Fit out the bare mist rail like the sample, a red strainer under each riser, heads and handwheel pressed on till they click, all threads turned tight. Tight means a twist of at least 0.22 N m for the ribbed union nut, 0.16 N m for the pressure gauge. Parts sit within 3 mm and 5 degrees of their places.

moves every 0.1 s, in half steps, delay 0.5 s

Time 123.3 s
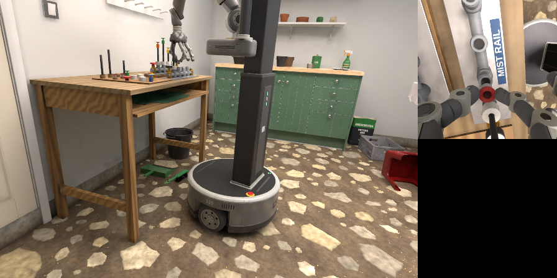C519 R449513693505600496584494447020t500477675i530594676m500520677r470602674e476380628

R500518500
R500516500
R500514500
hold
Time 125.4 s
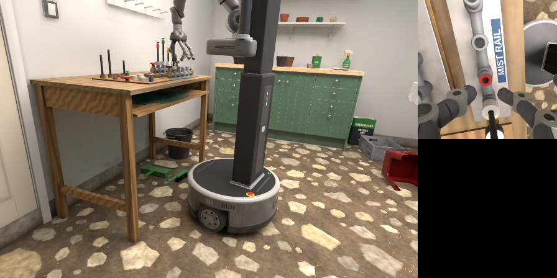C519 R449504692504600497585495447032t500471676i530609668m500526678r470612668e485374624

R387508449497500497500
R388528456
R390540463
R392548466
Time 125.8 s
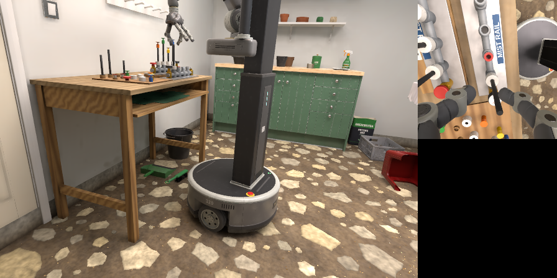C519 R439481686504600497585495447033t500471676i530622659m500527678r470623659e493370619

R392554472500502500500
R392558477
R395564483
R399570488
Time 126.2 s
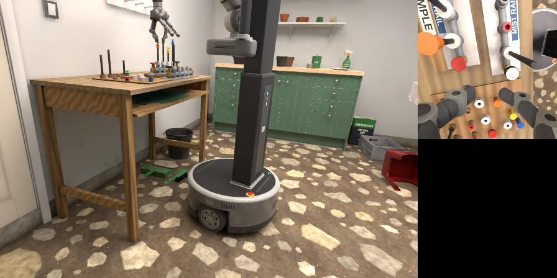C519 R415483675507600496585492447033t500471676i530625657m500527678r470624657e476381615

R408578495
R422582501
R452570504
R477552505
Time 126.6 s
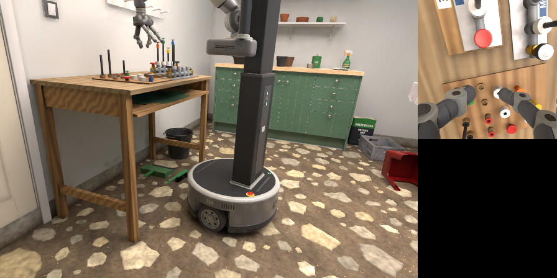C519 R391495669508600496584491446033t500471676i530625657m500527678r470624657e459398616

R493528504
hold
hold
hold
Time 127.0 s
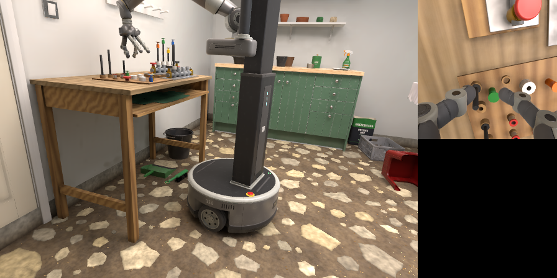C519 R373512668508600496584491446033t500471676i530625657m500527678r470624657e447417622

R489506483t500503500m500497500
R479514465t500506498i500498502m500490497r500498502
R477518461t500502500i500501500m500497500r500500499
R481514468t500508498i500498502m500489497r500498501
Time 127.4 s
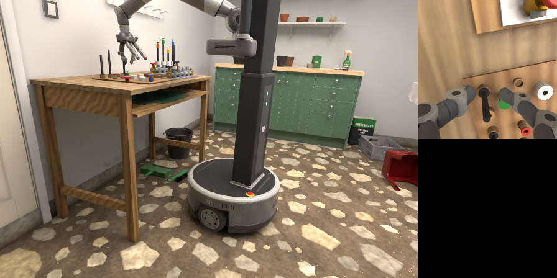C519 R371518669507600496584492446033t500471676i530625657m500527678r470624657e446419622

R489506483t500516495i500494505m500478491r500496504
Rt500499501i500500499m500503501r500503497
Ri500505496m500511504r500505496
Rt500492503i500503497m500514505r500505495
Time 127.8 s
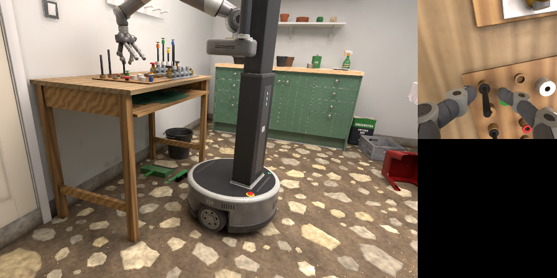C519 R368519664507600496584492446025t500474675i530624657m500522677r470624658e445422620

Rt500496501i500505496m500507502
Rt500503500i500503497m500496500
Rm500495500
Rt500506498i500499501m500490497r500498502
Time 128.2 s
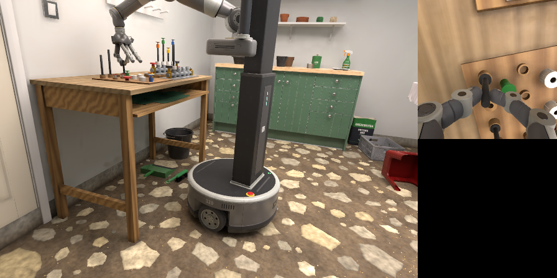C519 R366521661507600496584492446013t500479674i530618663m500515675r470621660e445423619

Rt500502500i500501500m500497500r500501500
Rt500504500m500496500
Rt500503501m500498501
Rt500503501m500496501
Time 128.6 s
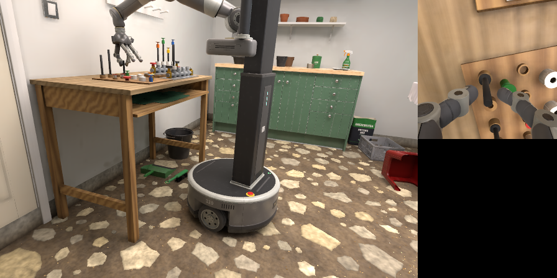C519 R366521661507600496584492446024t500475676i530624658m500523678r470624657e445423619

Rt500504500m500497500
Rt500507498i500499500m500489496r500497502
Rt500515494i500496503m500477489r500494505
R500498500t500518492i500493506m500471485r500493506
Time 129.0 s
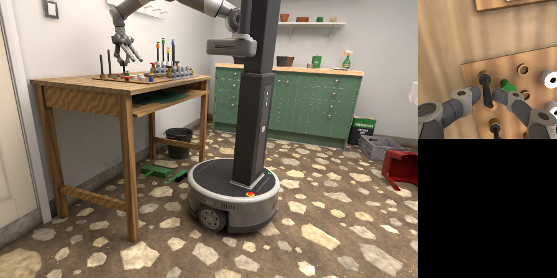C519 R366521661507600496584492446014t500480675i530625657m500517678r470625656e445423619

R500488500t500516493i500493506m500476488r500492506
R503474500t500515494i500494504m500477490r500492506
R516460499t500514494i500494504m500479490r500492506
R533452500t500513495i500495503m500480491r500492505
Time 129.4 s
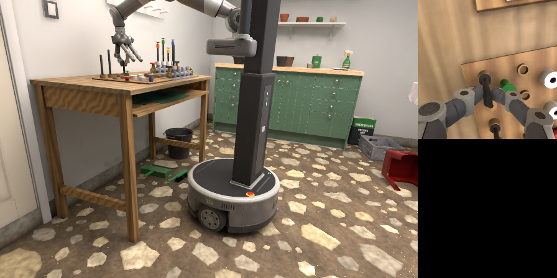C519 R366521661507600496584492446007t500483676i530622660m500513678r470623658e445423619

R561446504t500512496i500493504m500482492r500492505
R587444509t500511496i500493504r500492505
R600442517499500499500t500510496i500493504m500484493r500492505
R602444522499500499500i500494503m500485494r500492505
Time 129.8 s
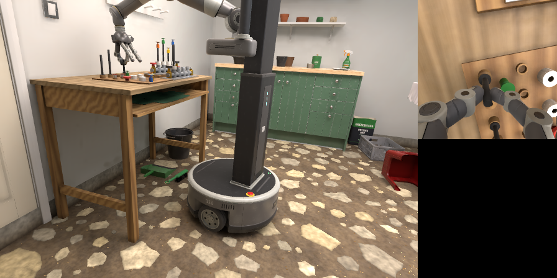C519 R367517661507600496584492446006t500484675i530611668m500513678r470614665e447419619

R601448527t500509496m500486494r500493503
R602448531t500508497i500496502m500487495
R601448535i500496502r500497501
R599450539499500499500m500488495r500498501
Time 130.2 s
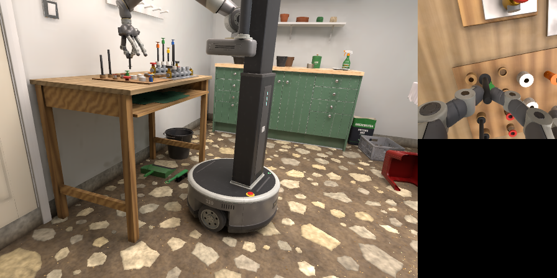C519 R382505662506600496584493446006t500483676i530604672m500513678r470605671e457401613

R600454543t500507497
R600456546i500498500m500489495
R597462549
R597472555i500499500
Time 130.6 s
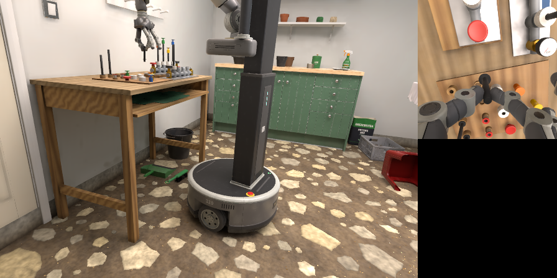C519 R404494668505600495584493447006t500483676i530598675m500513678r470596675e472384613

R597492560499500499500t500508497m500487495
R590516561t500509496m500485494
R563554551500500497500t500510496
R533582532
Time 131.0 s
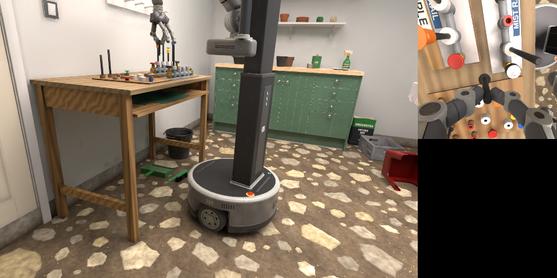C519 R426484677505600495584493447007t500483676i530595676m500513678r470595676e487373617

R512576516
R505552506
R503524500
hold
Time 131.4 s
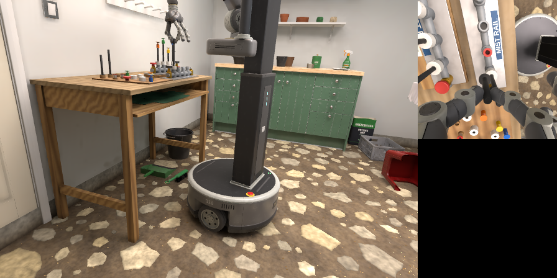C519 R446484690504600494584493447006t500483675i530595676m500513678r470595676e492370623

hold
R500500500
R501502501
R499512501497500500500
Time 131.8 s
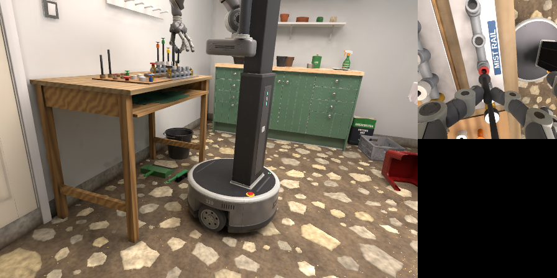C519 R450499693506600494584492447006t500483675i530595676m500513678r470595676e484374625

R499520501496500501500
R500522503496500501500
R500518500
R500518500
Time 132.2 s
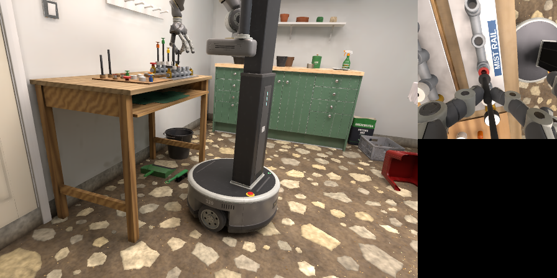C519 R449499693506600494584492447006t500483675i530595676m500513678r470595676e484374625

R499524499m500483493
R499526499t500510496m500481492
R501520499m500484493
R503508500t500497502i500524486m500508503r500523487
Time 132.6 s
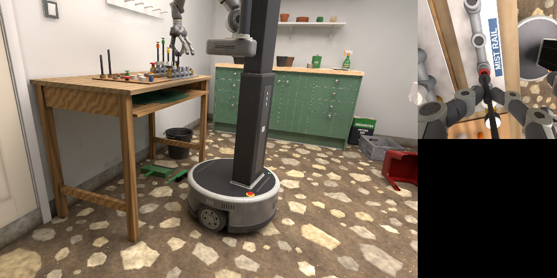C519 R449503693505600492584491447006t500484675i530595676m500513678r470595676e481376628

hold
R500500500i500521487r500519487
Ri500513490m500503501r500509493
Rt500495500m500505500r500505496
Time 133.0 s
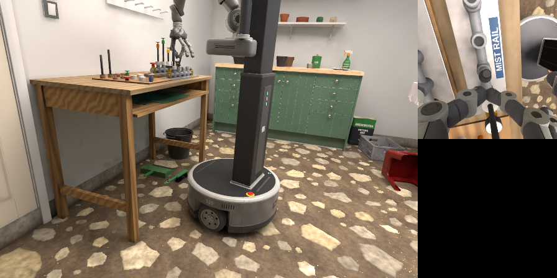C519 R449507693506599491584491447000t500487674i530595676m500506675r470595676e479378628

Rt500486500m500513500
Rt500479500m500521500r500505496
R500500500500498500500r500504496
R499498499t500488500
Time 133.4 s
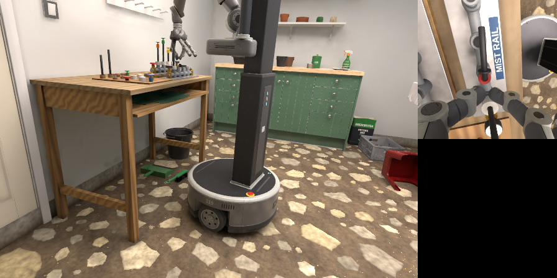C519 R449508693505600492584491447005t500485675i530619662m500513678r470616664e479378628

R495496491r500504496
R492494477
R488492449499496501500
R482494421497488503500
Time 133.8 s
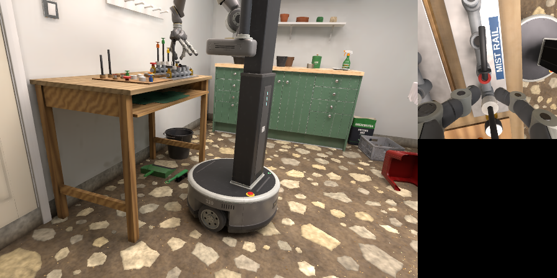C519 R449508693505600492585491447034t500471676i530624657m500528678r470621660e479378628

R475496403491476505500
R469498395486462508500
R457500398480452508500r500505496
R443500403476446506500
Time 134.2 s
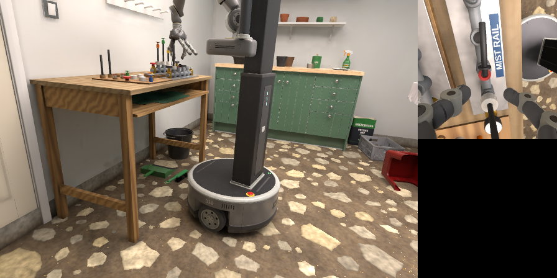C519 R448507689505599491585491448049t500463676i530624657m500535678r470621660e481376625

R430502412473442506500r500503497
R418506423472440505500
R406512434472440499500
R397518448473442498500
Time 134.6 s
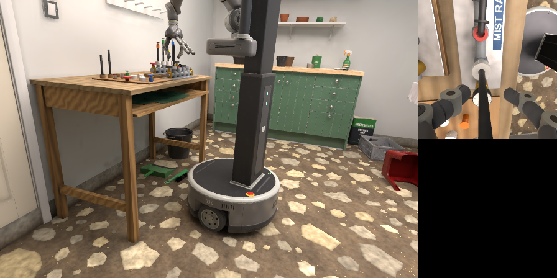C519 R442506668503599485595492469049t500463676i530625657m500535678r470622660e487373621

R398528466475450496500
R406536484479460495500
R417554498486470497500
R430574507490482498500
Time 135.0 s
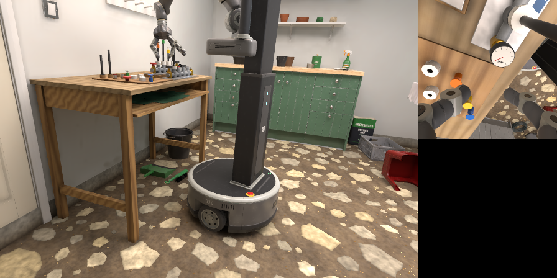C519 R425507648511594469599493515049t500463676i530625657m500535678r470625656e475381623

R456574508494492500500
R480558508
R494532505
hold
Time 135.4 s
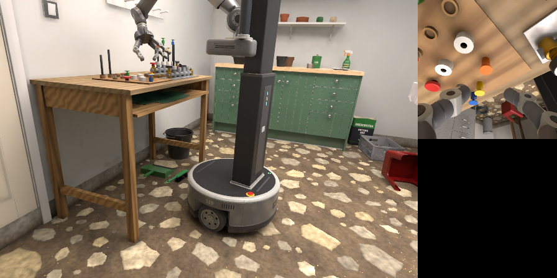C519 R404513642528588461586495551049t500463676i530625657m500535678r470625656e456402630

hold
R501500501
hold
R501512501
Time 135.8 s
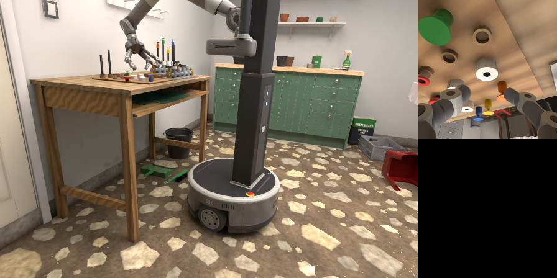C519 R396527643532586460582495556049t500463676i530625657m500535678r470625656e449415634

R501528501
R500534500
R499530501
R501520501
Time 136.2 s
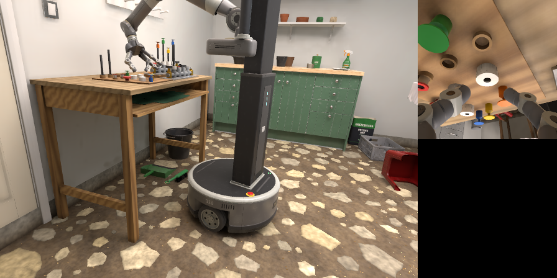C519 R396528643531586460583496556049t500463676i530625657m500535678r470625656e449414634

R501508501
hold
R500500500
Rt500501500m500499500
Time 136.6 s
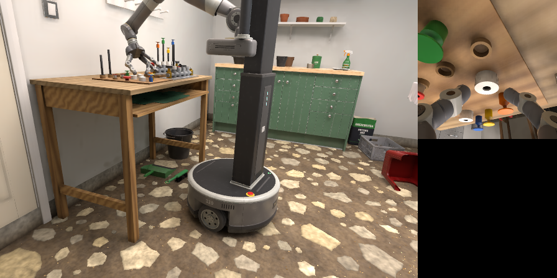C519 R396533643531586460583496556049t500463676i530625657m500535678r470625656e447418634

Rt500505500m500495500
hold
Rt500505500m500495500
Rt500505500m500495500
Rt500505500m500495500
Rt500501500m500499500r500499501
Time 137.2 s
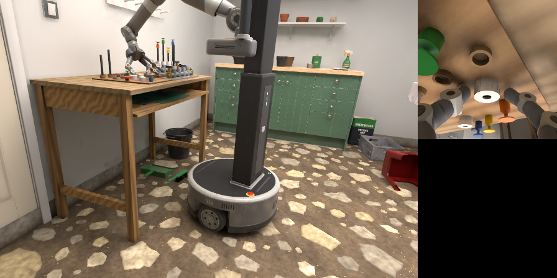C519 R396535643531586460583496556048t500463676i530625657m500535678r470625656e447419634

Rt500506498i500498501m500490497r500497503
Rt500513496i500495504m500479493r500493506
Rt500519494i500493506m500472489r500493506
Rt500518494i500492506r500492506
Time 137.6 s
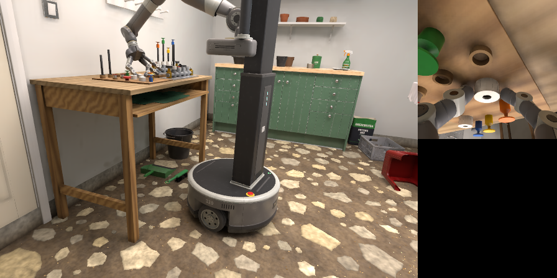C519 R396535643531586460583496556036t500469676i530625657m500528678r470625656e447419634

R500484500t500519494i500492506m500473490r500492506
R500460500t500518494i500492506m500474490r500492506
R503428503i500492505m500475491r500492505
R507402505t500517494i500492505m500476491r500492505
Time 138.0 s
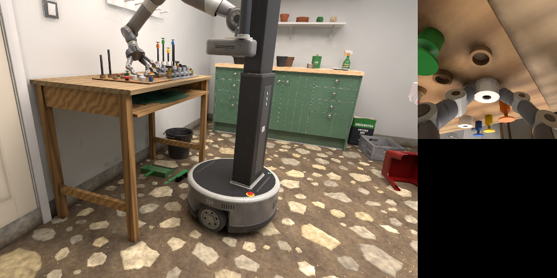C519 R396535643531586460583496556031t500471675i530620661m500525677r470620661e447419634

R514388512500502500500t500516495i500492505r500492505
R522384521499506499500i500492505m500477492r500492505
R535392535499506499500i500492504r500493504
R549402550499506499500
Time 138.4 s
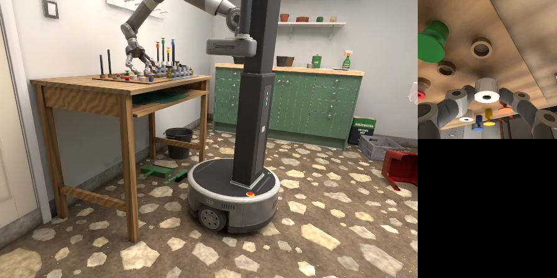C519 R396527643531587460583496556031t500471675i530610668m500525677r470610668e450413634

R563416562499508499500
R572432569499508499500i500496501r500498501
R578446575499508499500
R582456580500508497500t500515495m500478492
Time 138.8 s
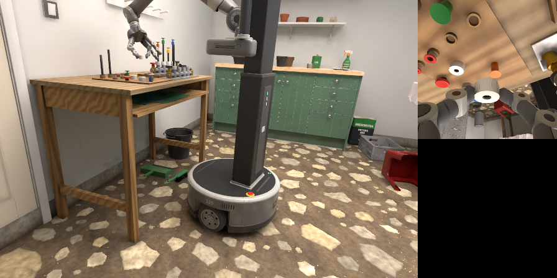C519 R401502648529587460585496553031t500471675i530600674m500525677r470601674e459398634

R586466584500508497500r500499500
R586474584499508499500r500499500
R586486584499506499500r500499500
R587498585500506497500t500516495r500498501
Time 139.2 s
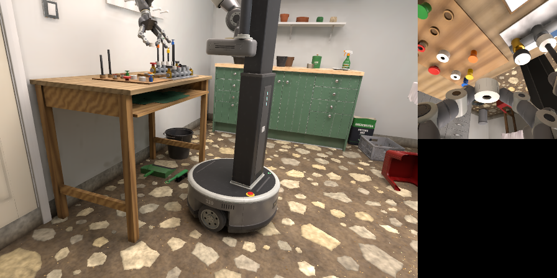C519 R416486662525587457588497547031t500471675i530595676m500525677r470598675e471386639

R575526575
R560560559
R535568535
R515558513501502499500
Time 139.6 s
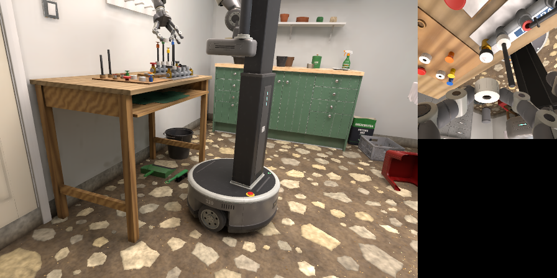C519 R435480681523587456591497541031t500471675i530594676m500525677r470597676e480380646

R503534503t500514496r500499500
R500512500
Rm500479493
hold
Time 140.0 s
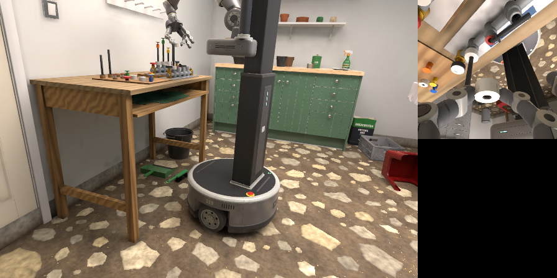C519 R448491694523586455592496540031t500471675i530594676m500525677r470595676e480383653

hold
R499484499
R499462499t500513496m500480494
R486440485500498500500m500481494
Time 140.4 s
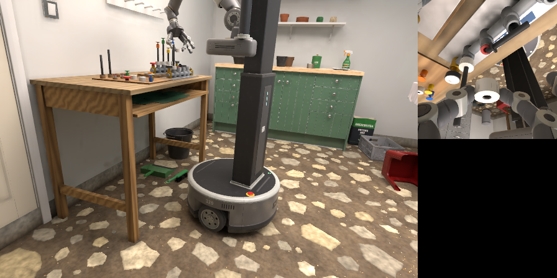C519 R449495694523586455592496539031t500471675i530594676m500525677r470594677e478384654

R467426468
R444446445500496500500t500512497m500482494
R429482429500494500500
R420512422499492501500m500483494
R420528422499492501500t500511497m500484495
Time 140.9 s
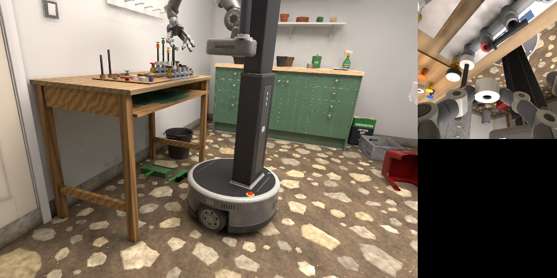C519 R448489694523587455592496539031t500471675i530594676m500526678r470594676e481381652

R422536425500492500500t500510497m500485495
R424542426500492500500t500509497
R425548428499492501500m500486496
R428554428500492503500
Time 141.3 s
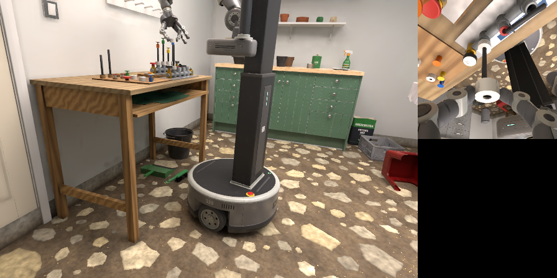C519 R435481681524587457591496542031t500471676i530594676m500526678r470594676e479380645

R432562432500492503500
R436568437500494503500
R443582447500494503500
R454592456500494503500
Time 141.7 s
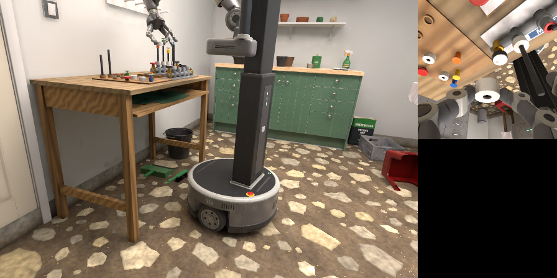C519 R418489664528587458587496548031t500471676i530594676m500526678r470594676e469388639

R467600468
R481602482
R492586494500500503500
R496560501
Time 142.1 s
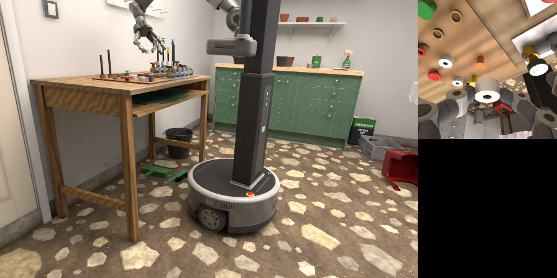C519 R403503649530587460584496554031t500471676i530594676m500526678r470594676e458400635

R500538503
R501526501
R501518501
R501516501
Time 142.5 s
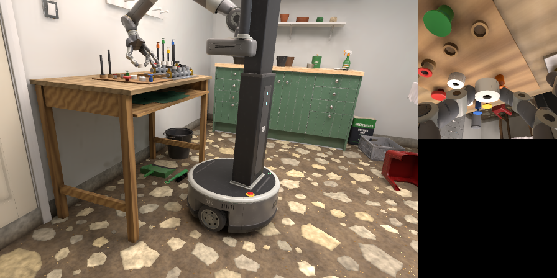C519 R397525643531586460583496556031t500471675i530594676m500526678r470594676e450413634

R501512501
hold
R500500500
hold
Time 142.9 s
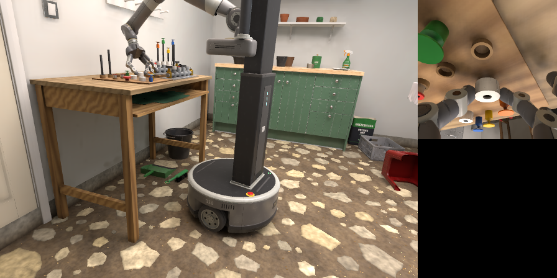C519 R396533643530587460583497556031t500471675i530594676m500526678r470594676e448417635

Rt500508498m500487496
Rt500503499m500494498
Rt500499500m500501500
R500500500500498500500t500498500m500502500
